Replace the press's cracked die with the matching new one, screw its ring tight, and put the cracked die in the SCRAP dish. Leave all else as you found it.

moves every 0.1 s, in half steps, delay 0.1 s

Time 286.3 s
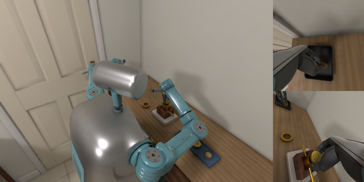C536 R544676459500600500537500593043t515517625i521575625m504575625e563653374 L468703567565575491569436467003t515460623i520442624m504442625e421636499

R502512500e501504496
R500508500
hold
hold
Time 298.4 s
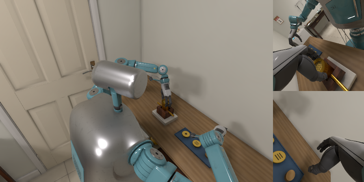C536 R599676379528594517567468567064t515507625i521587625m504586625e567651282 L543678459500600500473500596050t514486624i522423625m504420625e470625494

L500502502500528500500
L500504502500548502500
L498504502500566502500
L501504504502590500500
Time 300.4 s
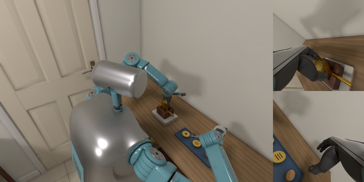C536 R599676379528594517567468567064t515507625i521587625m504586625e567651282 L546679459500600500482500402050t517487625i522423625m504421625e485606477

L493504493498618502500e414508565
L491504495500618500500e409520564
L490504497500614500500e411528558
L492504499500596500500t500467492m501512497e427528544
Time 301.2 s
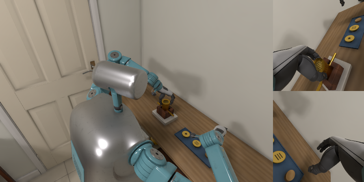C536 R599676379529594517567468567064t515507625i521587625m504586625e567651282 L545679458501600500400501491050t514486624i522422625m504419625e460612494

hold
L497502504t502475495i498517497m501510498
L497500506500498502500t500491499i499506499m500503499
Lt500501500i500499500m500499500
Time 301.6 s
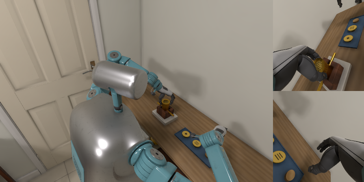C536 R599676379528594517567468567064t515507625i521587625m504586625e567651282 L544679458501600500400501491050t514486624i522422625m504419625e460612494

L499502504500496502500t500501500i500499500m500499500
L498502502500492500500t500502500i500499500m500499500
L500500502500484500500t500502500i500499500m500498500
L500500500500462500500t500506500i500495500m500495500
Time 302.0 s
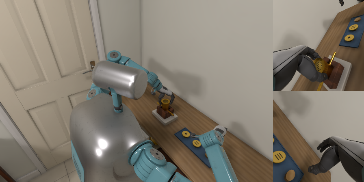C536 R599676379528594517567468567064t515507625i521587625m504586625e567651282 L544679458500600500401500487056t514488624i522419625m504417625e460612493

L502500500500436500500i499494500m500493500
L502500500500410500500t501503500i498495500m500496500e567472459
L502500502500394500500i499498500m500500501
L502498502500386500500i500501500m500503500
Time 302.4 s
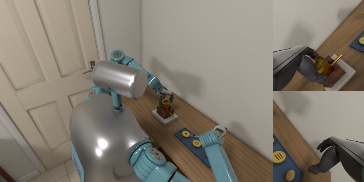C536 R599676379529594517567468567064t515507625i521587625m504586625e567651282 L544679459500600500421500439067t514493624i521412625m504411625e472607486

L502500502500384500500i500502500m500503500e586488435
L500500500500384500500t500499500
L500500500500384500500
L500500500500386502500
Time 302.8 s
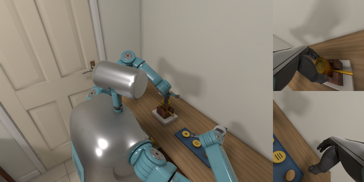C536 R599676379529594517567468567064t515507625i521587625m504586625e567651282 L545678459500600500494500400064t515493624i521414625m504414625e489607473

L500502502500386502500
L500502502500386500500
L498500502502386500500e537534471
L498500502502386500500
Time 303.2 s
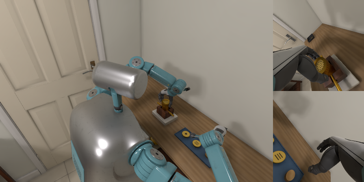C536 R599676379529594517567468567064t515507625i521587625m504586625e567651282 L544679459500600499571500430064t515492624i521414625m504414625e499614466

L500500500500386500500
L498500500500386500500
L498500502500386500500
L498500502500386500500e482512531
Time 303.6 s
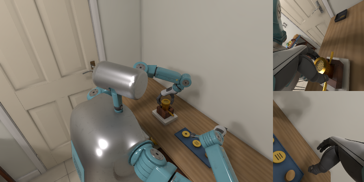C536 R599676379529594517567468567064t515507625i521587625m504586625e567651282 L544679459500600500600500507064t515492624i521414625m504414625e501622466

L498502500500386500500
L498500500500386500500
L498500498500386500500
L498500498500386500500
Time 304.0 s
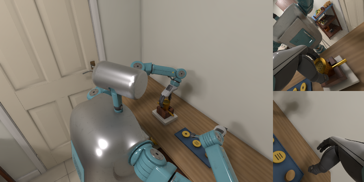C536 R599676379528594517567468567064t515507625i521587625m504586625e567651282 L544679459500600500561500580064t515492624i521414625m504414625e491621478

L498498498500386498500e411468564
L500498498500386498500
L500498498500390498500
L500500498498406498500
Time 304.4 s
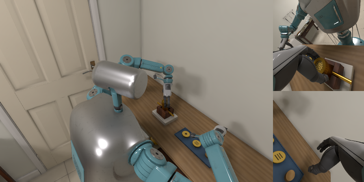C536 R599676379529594517567468567064t515507625i521587625m504586625e567651282 L544679459499600501481499598063t515492624i521414625m504414625e472614489

L500500498498430498500
L498500498500462498500
hold
L500500500500498500500
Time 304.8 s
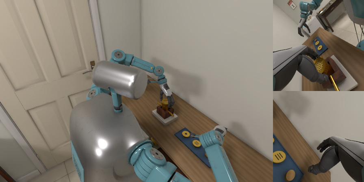C536 R599676379528594517567468567064t515507625i521587625m504586625e567651282 L544679459500600500442500581063t515492624i521414625m504414625e465609490

hold
hold
Lt500497500i500503500m500503500
L500502500t500495500i500505500m500508500
L500502500500504500500i500505500m500505500
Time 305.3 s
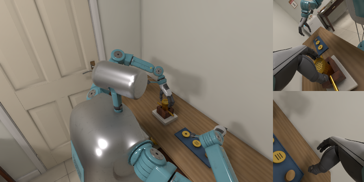C536 R599676379529594517567468567064t515507625i521587625m504586625e567651282 L544679459500600500441500581061t515491624i521416625m504415625e465609490

L500500500500510500500t500495500i500505500m500505500
L500500502502534500500t500501500i500505500m500499500
L500500502502564500500t500495500i500503500m500502500
L500502502500590500500t501482498i500511499m500506499
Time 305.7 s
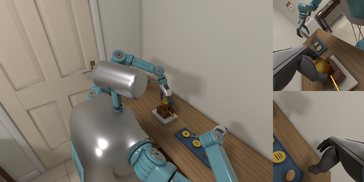C536 R599676379529594517567468567064t515507625i521587625m504586625e567651282 L544679459500600501457500590055t515489624i521420626m504418626e470613490

L500502502500606500500t502470494i499518497m500511498
L500500502500614500500t502467492i499521496m501512497
L500500500500616502500t501466492i499522495m501514497
L502500500502616502500i499522495
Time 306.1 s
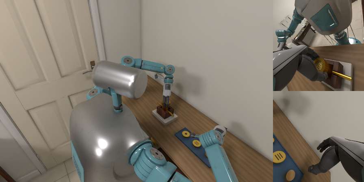C536 R599676379529594517567468567064t515507625i521587625m504586625e567651282 L544679460501600500533500595051t516486624i521421625m504419625e488621481

L502500498502618500500t501468492i499521496
L502500498500618500500t500470493i499519496m501512497
L502502498500616502500t500472494i499516497m501510498e539490443
L501500496502616500500t499474495i500514498m500509498
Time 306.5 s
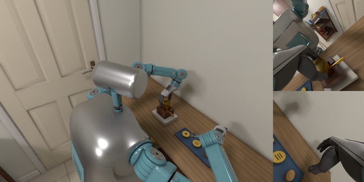C536 R599676379529594517567468567064t515507625i521587625m504586625e567651282 L544679460500600499593500537051t516487624i521422625m504421625e500623468

L501500496502616500500t499475495i500513498m500508498
L499500496502618500500t498476496
L499500496502618500500t498477496i499512498e486458502
L499500494500618500500m501507499
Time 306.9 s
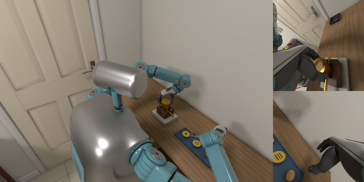C536 R599676379528594517567468567064t515507625i521587625m504586625e567651282 L545679460500600500589499455051t517488624i522422625m504421625e500616465

L497500494500618500500
L498500496500616500500t497475496i499514498m500508499
L496500497500616500500t497473495i499515498m500509498
L495502495500618500500e436468548
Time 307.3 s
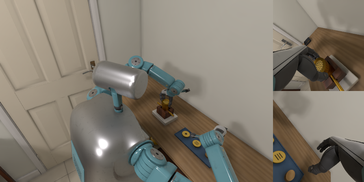C536 R599676379528594517567468567064t515507625i521587625m504586625e567651282 L545679460500600500535500406052t517487624i522422625m504420626e494610470

R498500500 L496502497500618500500
L494502497500618500500
L494502497498616500500
L494502499498616500500
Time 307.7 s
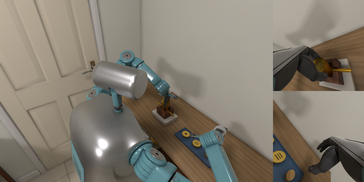C536 R599676379528594517567468567064t515507625i521587625m504586625e567651282 L545679459499600500443500418051t516486624i522421626m504419626e475607485

L494502499498614498500e410524554
L494502499500598498500
L496502499500574498500
L498502498498542500500t499476495i498516497
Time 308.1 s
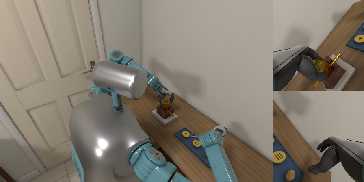C536 R599676379528594517567468567064t515507625i521587625m504586625e567651282 L544679459500600501402500479051t515486624i522421626m504419626e461612493

L498500500
hold
Lt500475495
Lt500481497i499512498m501508498
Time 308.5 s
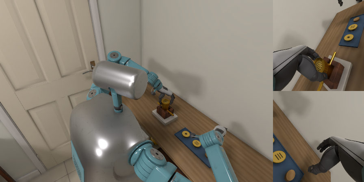C536 R599676379528594517567468567064t515507625i521587625m504586625e567651282 L544679459500600501400500491051t514486624i521421625m504419626e460613494

Lt500494500i500504500m500503500
Lt500501500i500499500m500499500
L498500498500498500500t500501500i500499500m500499500
L498500500500490500500t500501500i500498500m500498500
L500500500500466500500t500502500i500498500m500498500
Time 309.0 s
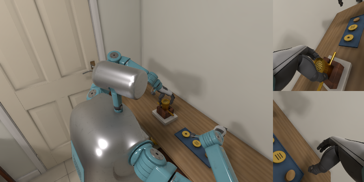C536 R599676379528594517567468567064t515507625i521587625m504586625e567651282 L544679458500600500401500489056t515488624i522419625m504417626e460612494

L500502500500436500500t500506500i500495500m500495500
L502500500500410500500t500504500i499496500e564474464
L502500500500394500500m500498500
L502498502500386500500m500501500e591478438
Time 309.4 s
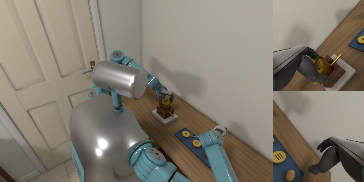C536 R599676379529594517567468567064t515507625i521587625m504586625e567651282 L544679459500600500419500442065t514493624i521414625m504413626e472608487

L502500502500384500500t501500500i500501500
L502500502500384500500
L500500500500384500500e575506436
L500500500500384502500
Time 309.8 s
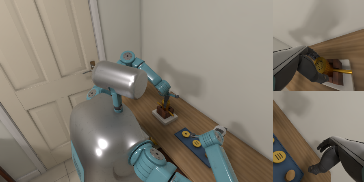C536 R599676379529594517567468567064t515507625i521587625m504586625e567651282 L545679459500600499491499400064t515493624i521414625m504414626e489608474

L500500500500384502500
L498502500500384500500
L498502502502386500500
L498500502502386500500
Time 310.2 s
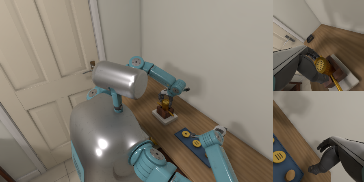C536 R599676379529594517567468567064t515507625i521587625m504586625e567651282 L544679459500600499570500428064t515493624i521414625m504414626e499615466

L500500502500386500500
L500500500500386500500
L498500500500384500500
L498500502500384500500e484514530
